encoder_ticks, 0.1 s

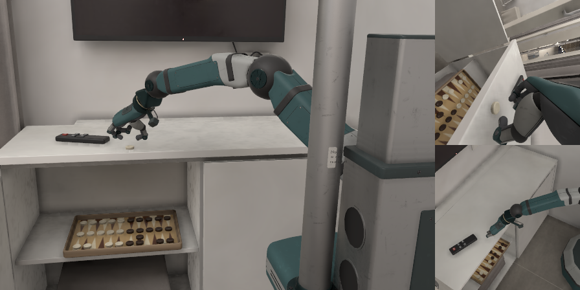R joints -41 43 61 29 -46, 645 486 758, 51 -13 -85, 25 97 0, 24, tips 16 20 106, 16 74 108, 6 43 74. Torso joints 285. Camera -657 448 1091, 95 -17 -26, -17 -98 1
1584,2538,2739,2377,1529,24,16,20,106,16,74,108,6,43,74,285

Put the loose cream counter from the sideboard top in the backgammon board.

1584,2547,2757,2348,1521,24,16,20,107,17,74,108,6,43,73,285
